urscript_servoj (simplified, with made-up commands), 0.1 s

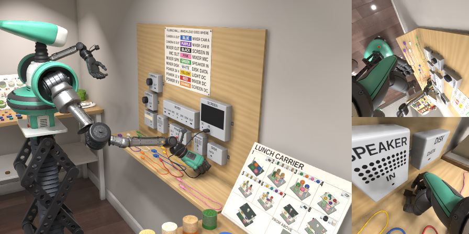R joints 23 40 -16 63 18 -39 79, 598 -494 21, 47 24 -85, 48 -88 1, 17, tips 17 25 106, 17 69 108, 6 44 74, -10 40 66, -21 39 59. L joints -22 83 43 120 117 -75 134, 406 253 408, 35 -91 -21, -10 -25 96, 20, tips 15 -29 124, 21 -64 125, 4 -65 125, -12 -65 122, -28 -67 109. Torso joints 391. Base. Camera -320 -1784 737, 49 82 -28, 86 -51 1
right: servoj([0.4026, 0.6935, -0.2710, 1.0993, 0.3147, -0.6747, 1.3854])
right: rq_move(210)
right: set_thumb([0.017, 0.025, 0.106])
right: set_index([0.017, 0.069, 0.108])
right: set_middle([0.006, 0.044, 0.074])
right: set_ring([-0.010, 0.040, 0.066])
right: set_little([-0.021, 0.039, 0.059])
left: servoj([-0.3764, 1.4546, 0.7579, 2.0956, 2.0381, -1.3069, 2.3341])
left: rq_move(202)
left: set_thumb([0.015, -0.029, 0.124])
left: set_index([0.021, -0.064, 0.125])
left: set_middle([0.004, -0.065, 0.125])
left: set_ring([-0.012, -0.065, 0.122])
left: set_little([-0.028, -0.067, 0.109])
set_torso([0.391])
set_base([0.000, 0.000, 0.0000])

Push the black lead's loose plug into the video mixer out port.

right: servoj([0.4176, 0.6832, -0.2786, 1.0575, 0.3256, -0.6551, 1.3673])
right: set_thumb([0.018, 0.025, 0.106])
right: set_index([0.017, 0.070, 0.108])
right: set_middle([0.006, 0.044, 0.073])
right: set_ring([-0.010, 0.041, 0.066])
left: servoj([-0.3767, 1.4566, 0.7571, 2.0944, 2.0392, -1.3062, 2.3339])
left: rq_move(201)
set_base([0.000, 0.000, -0.0001])
